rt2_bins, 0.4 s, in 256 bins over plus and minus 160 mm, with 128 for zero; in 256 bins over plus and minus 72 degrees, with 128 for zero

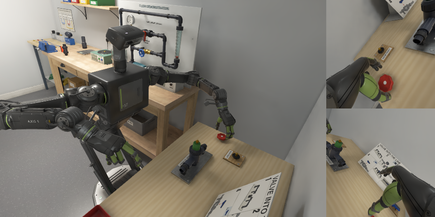R 403 -314 223, 32 13 -94, 86 37 35, 96, tips 15 -12 123, 24 105 124, 6 106 125, -10 40 66, -21 39 59. L 522 312 53, 0 0 -100, -91 41 0, 76, tips 15 -1 125, 24 -93 125, 7 -92 125, -10 -41 65, -21 -39 59. Base. Camera 773 -592 713, -52 68 -51, 77 63 5

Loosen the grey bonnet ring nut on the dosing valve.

0 128 128 128 128 128 128 0 128 128 128 128 128 128 128 128 128 128 128 128 128 128 128 125 90 164 128 128 84 50 128 128 128 128 128 128 128 128 128 128 128 128 128 128 128 128 128 128
